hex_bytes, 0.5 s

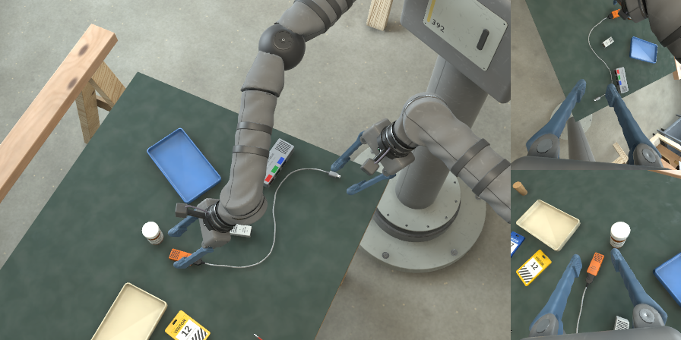R -279 1330 432, -67 73 -15, -22 -1 97, 62. L 102 1172 528, -51 86 -4, -52 -27 81, 42. Camera 2211, -7 90 42, 100 8 0

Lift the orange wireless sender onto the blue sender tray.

8007FE8008018007FF8017EA7FC8CF86184EB28A8F
